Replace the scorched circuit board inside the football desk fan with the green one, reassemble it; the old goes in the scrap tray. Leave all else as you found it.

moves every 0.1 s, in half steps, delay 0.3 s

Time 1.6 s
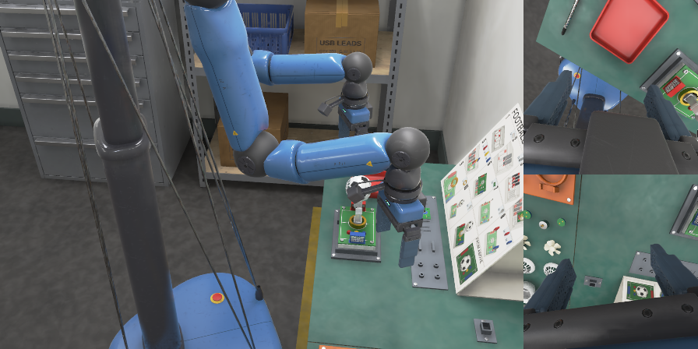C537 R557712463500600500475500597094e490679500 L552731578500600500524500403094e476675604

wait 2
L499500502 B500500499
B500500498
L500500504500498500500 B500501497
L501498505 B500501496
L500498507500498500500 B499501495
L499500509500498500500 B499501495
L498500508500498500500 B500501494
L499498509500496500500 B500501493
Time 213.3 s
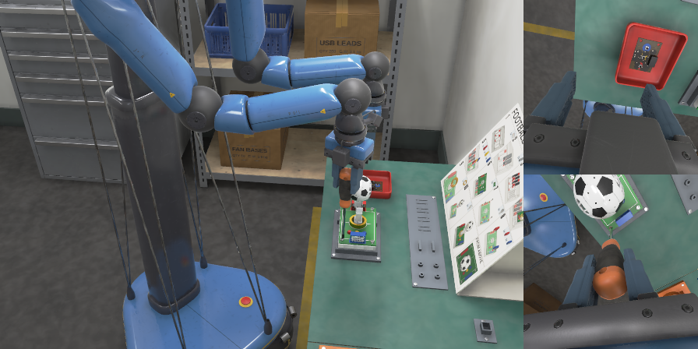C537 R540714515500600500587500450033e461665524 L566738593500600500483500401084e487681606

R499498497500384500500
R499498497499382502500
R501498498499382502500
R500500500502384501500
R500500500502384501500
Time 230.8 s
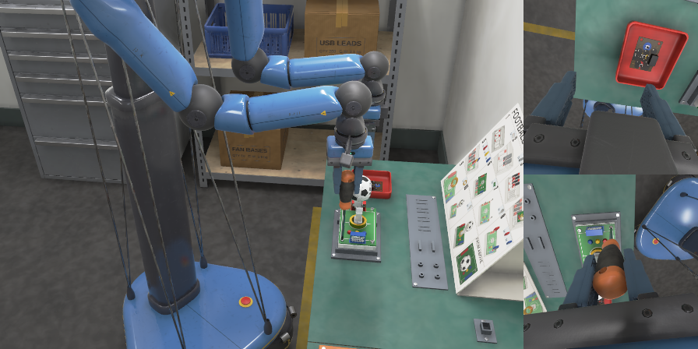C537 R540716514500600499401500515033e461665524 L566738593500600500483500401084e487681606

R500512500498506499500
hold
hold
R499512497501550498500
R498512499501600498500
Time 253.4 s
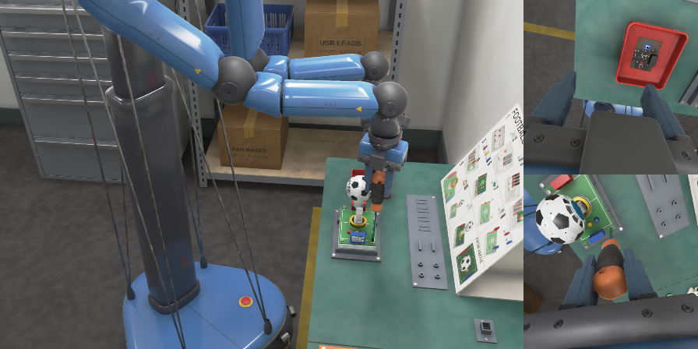C537 R558716512499600500583500444033e479648522 L566738593500600500483500401084e487681606

hold
R501512498501502498500
hold
R500512500501500498500
R500502500501492498500
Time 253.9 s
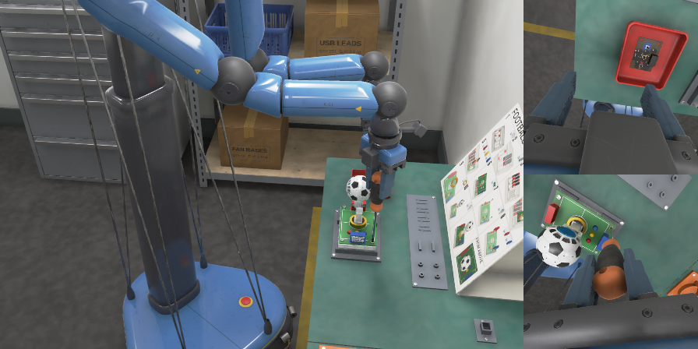C537 R558716512500600499554500416033e479648522 L566738593500600500483500401084e487681606

R500494500501478498500
R500492500500448500500
R500494500500418500500
R497498501500398500500
R497498501500388500500
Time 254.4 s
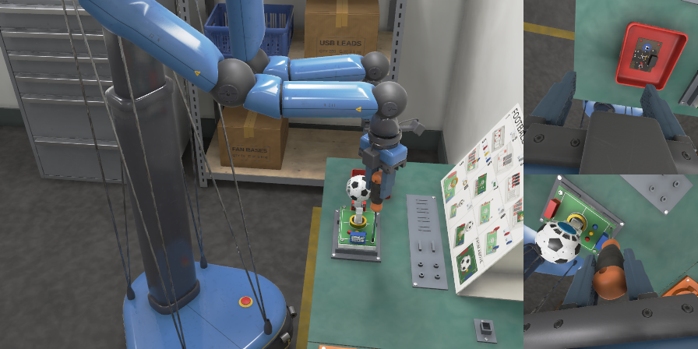C537 R558715512500600500564500423033e478649522 L566738593500600500483500401084e487681606

R498500499500384500500
R498500499500384500500
R498500499500384500500
R498500499500382500500
R499498497499384502500
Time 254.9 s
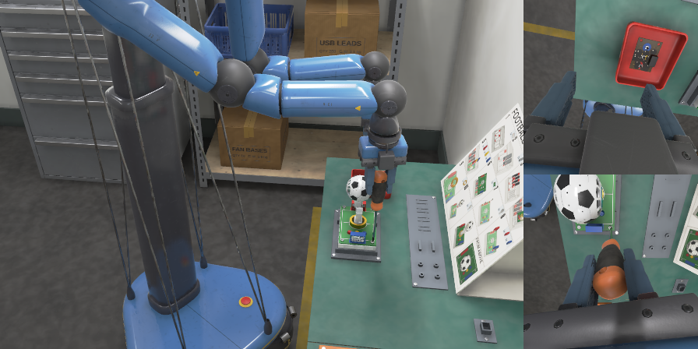C537 R557715512500600500600500504033e478649522 L566738593500600500483500401084e487681606

R499498497499384502500
R500498500500382500500
R500500500500382500500
R501500498500382500500
R501498498500384500500
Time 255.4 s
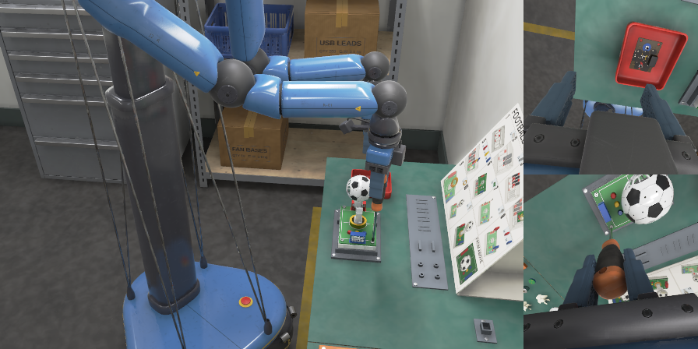C537 R557715511500600499541500591033e478649521 L566738593500600500483500401084e487681606

R502498501500384500500
R502500501500384500500
R502500501500384500500
R500498500500382500500
R500498500500382500500
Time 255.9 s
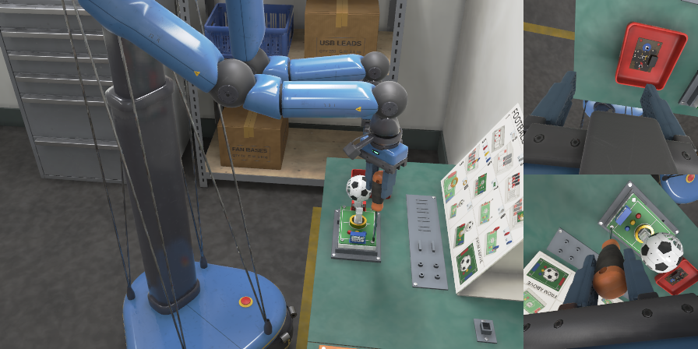C537 R558715511500600500427500569033e478649521 L566738593500600500483500401084e487681606

R502498501500384500500
R501498503500384500500
R501500503498400499500
R499510502498482499500
R498516499500570500500
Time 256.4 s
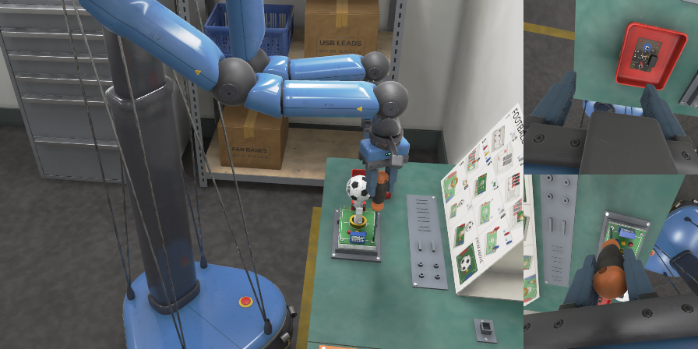C537 R558715511500600500407500464033e479648521 L566738593500600500483500401084e487681606

R497518498501610498500
R497518498501618498500
R499520497500620500500
R499520497502620501500
R497520498500620500500
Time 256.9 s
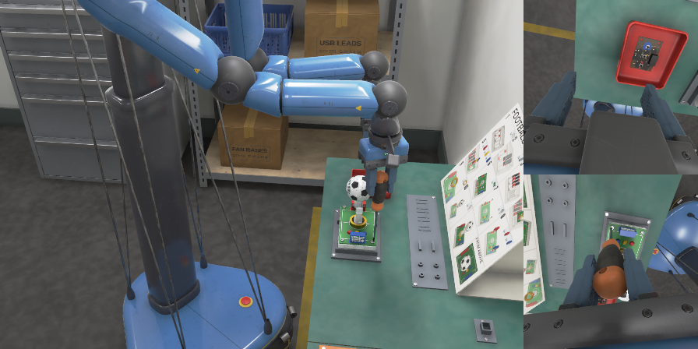C537 R558715511501600499402501481033e479648521 L566738594501600500483500401084e487681606

R496520500501620498500
R496520500501620498500
R497520501501620498500
R499520502501620498500
R499520502501620498500
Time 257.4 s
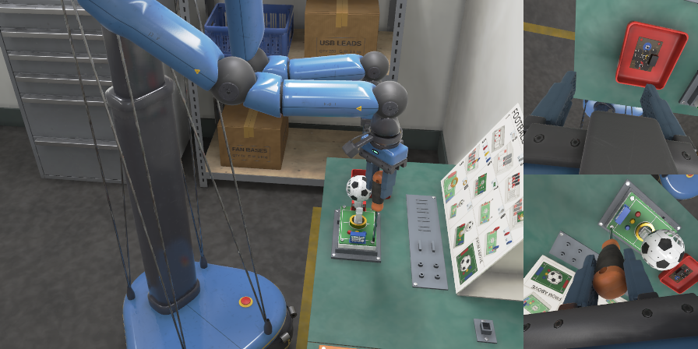C537 R558715511500600499449501586033e479648521 L566738593500600500483500401084e487681606

R499520502501620498500
R499520502501620498500
R500520500502618497500
R500520500502618497500
R502520501502620497500
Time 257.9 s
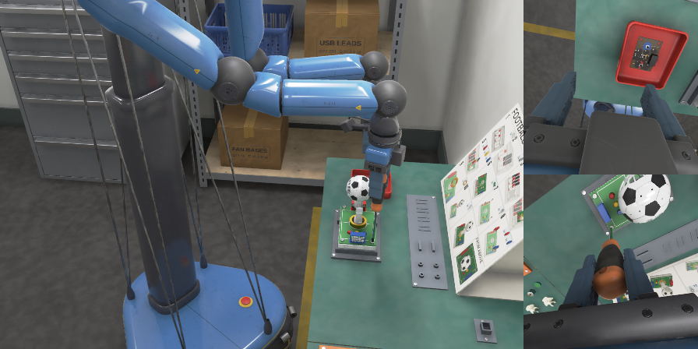C537 R557715511499600498556502583033e479648522 L566738593501600500483500401084e487681606

R502520501502620497500
R502520501500620496500
R503520499500620496500
R503520499500620496500
R503520499500612496500
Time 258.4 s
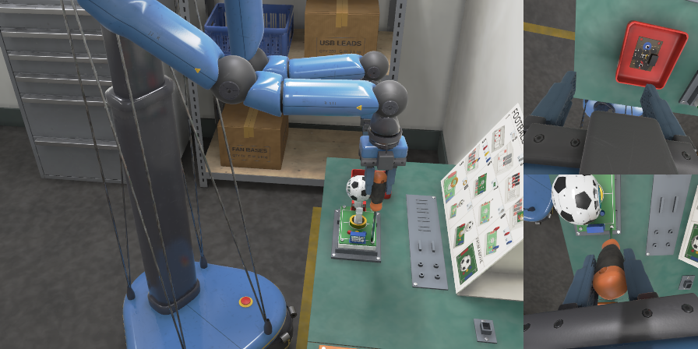C537 R557715512499600499599501486033e480648522 L566738593501600500483500401084e487681606

R503520499500570496500
R502520497500526496500
hold
hold
R503508499499492497500
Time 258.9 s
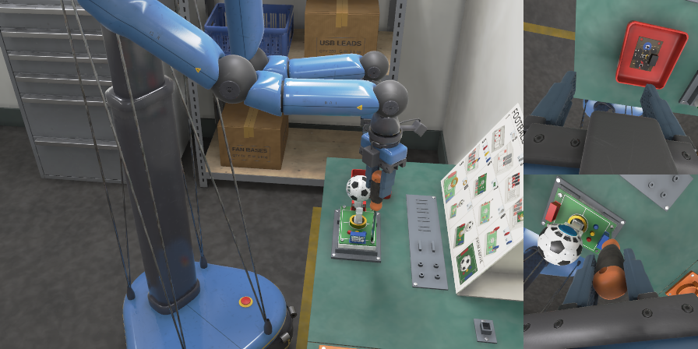C537 R557715512499600499554500416033e480647522 L566738594501600500483500401084e487681606

R503496499499478497500
R501490498501448498500
R498486499500418500500
R496488500500400500500
R496488502500388500500
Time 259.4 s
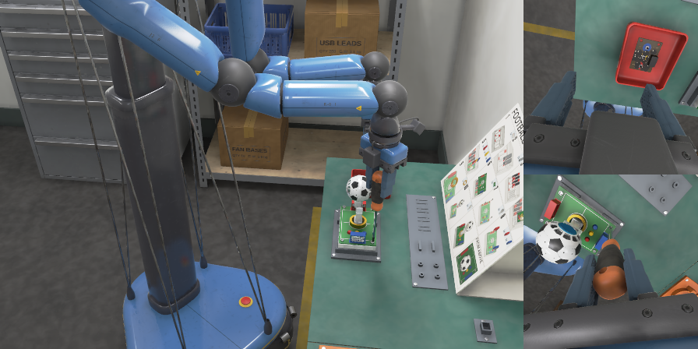C537 R558715512500600499560499420033e479649522 L566738593500600500483500401084e487681606

R497488501500384500500
R498488499500384500500
R499490497499384502500
R499490497499384502500
R500488500500384500500
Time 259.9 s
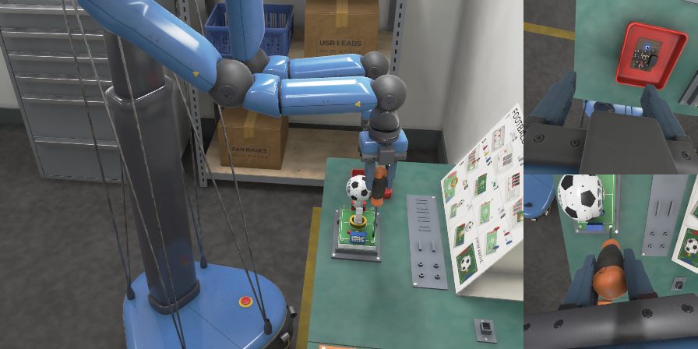C537 R557711512501600500599499514033e478650522 L566738593500600500483500401084e487681606

R498488499500382500500
R498488499499382502500
R501488498499384502500
R503490499500384500500
R501490498500384500500
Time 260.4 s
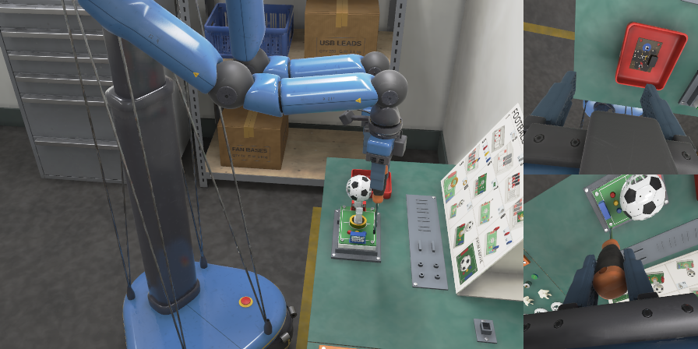C537 R557709511500600500530500595033e478650522 L566738593500600500483500401084e487681606

R500492500500382500500
R502496501500382500500
R502498501500384500500
R502498501500384500500
R502502501500384500500
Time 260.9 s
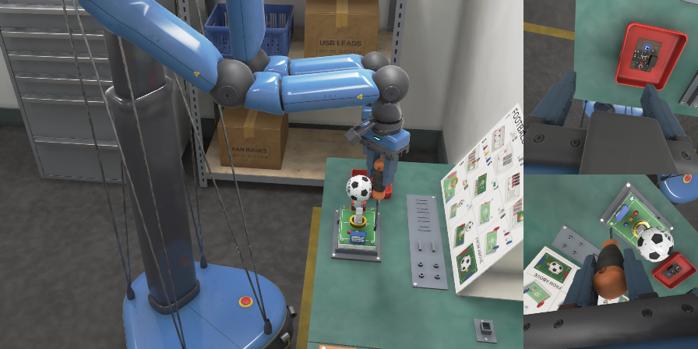C537 R558706511500600500427501569033e478650521 L566738593500600500483500401084e487681606

R500506500500382500500
R499506502500382500500
R499506502500392500500
R499502502500434500500
R500498500500476500500
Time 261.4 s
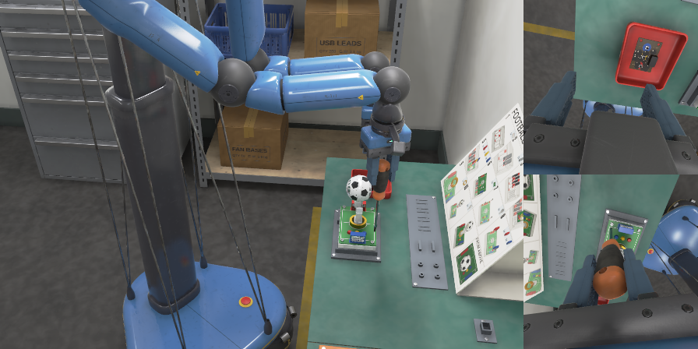C537 R558707511500600500407500464033e479649521 L566738593500600500483500401084e487681606

hold
R500500500
R500502500
R499516502
R499530502
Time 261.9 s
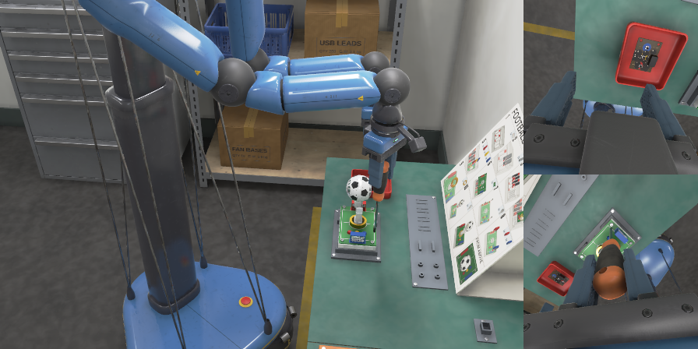C537 R558708511500600500429500429033e479649521 L566738593500600500483500401084e487681606

R499532502
R500524500498508499500
R501520498498550499500
R499520497500594500500
R501512498501614498500
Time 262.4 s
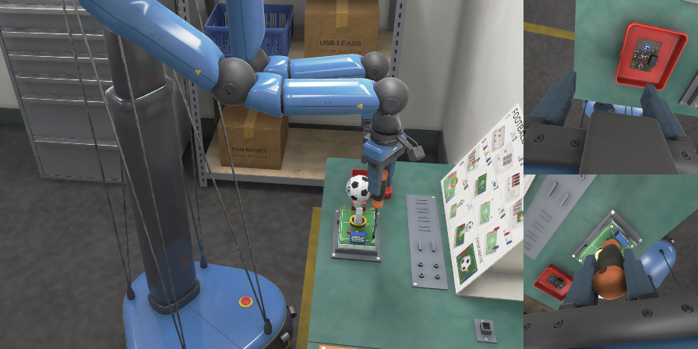C537 R558714512500600500428500430033e479649522 L566738593500600500483500401084e487681606

R498512499499618497500
R500512500499618497500
R501512498501610498500
R501512498501568498500
hold
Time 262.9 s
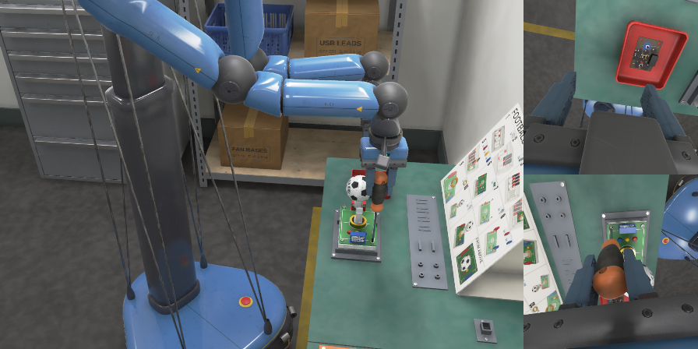C537 R558716511500600499400500504033e480647521 L566738593500600500483500401084e487681606

R500512500499504497500
hold
hold
R501512498499548497500
R498512499499598497500
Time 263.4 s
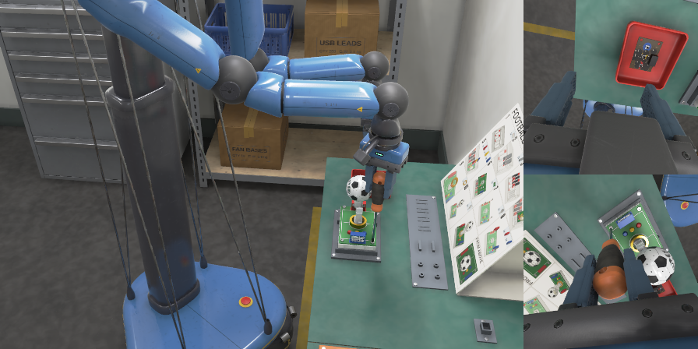C537 R558716511499600500416500554033e480647521 L566738593500600500483500401084e487681606

R498512499499616497500
R498512499499618497500
R498512499499616497500
R500512500499612497500
R500512500498586499500
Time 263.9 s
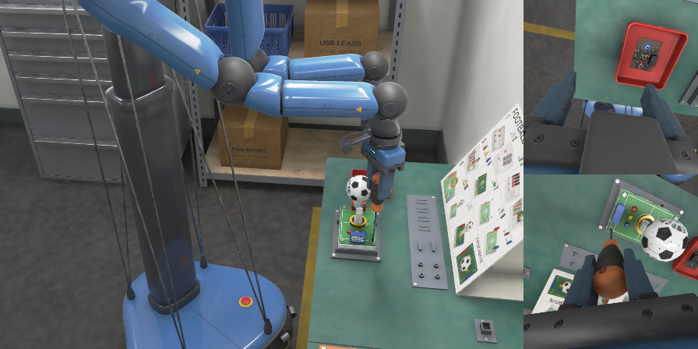C537 R557716511500600500460500592033e479648521 L566738593500600500483500401084e487681606

R500512500500556500500
R498512499501542498500
R498512499501540498500
R500510500500538500500
R500510500498544499500
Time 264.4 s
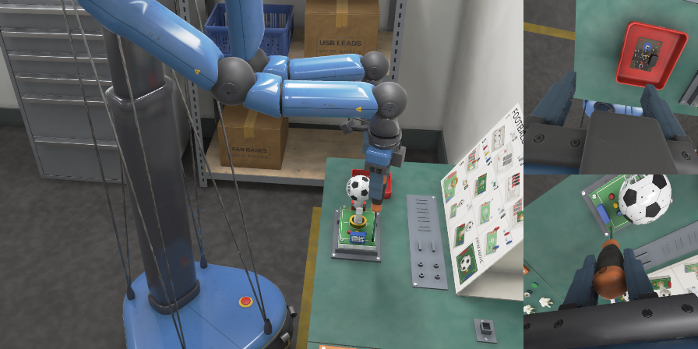C537 R557716511500600500548500588033e479648521 L566738593500600500483500401084e487681606

R499510502498572499500
R500510500501602498500
R500510500501616498500
R500510500501612498500
R500510500500586500500
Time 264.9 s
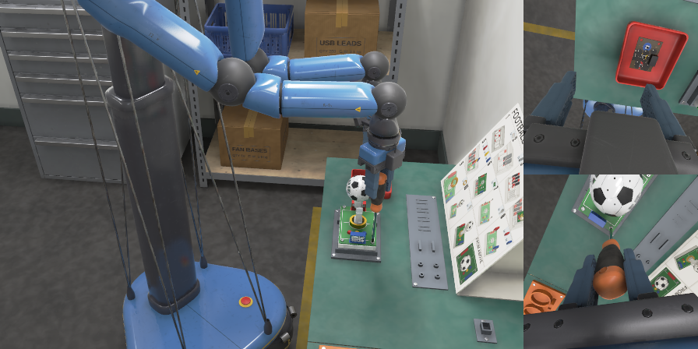C537 R557716512500600499587500550033e479649522 L566738593500600500483500401084e487681606

R501500498500474500500
hold
hold
hold
R500500500
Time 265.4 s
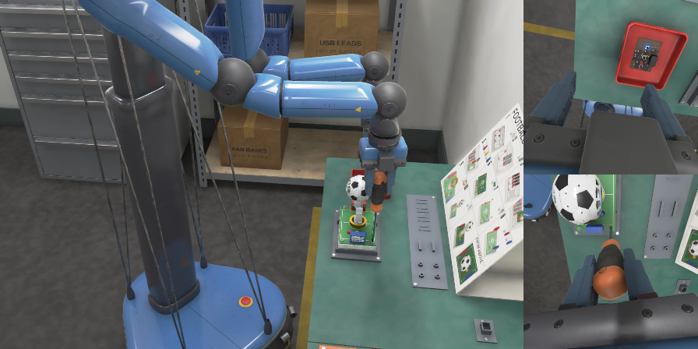C537 R557716512500600500600500503033e479649522 L566738593500600500483500401084e487681606

R500500500498504499500
R500502500498526499500
R500504500498540499500
R500504500498526499500
hold
hold
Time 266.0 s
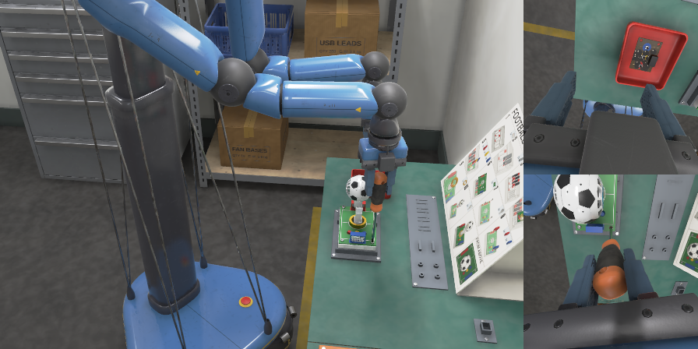C537 R557716512500600500600500501033e479649522 L566738593500600500483500401084e487681606

R501504498501492498500
R501500498501484498500
R500490500500486500500
R502480501498486499500
R507478507500454500500
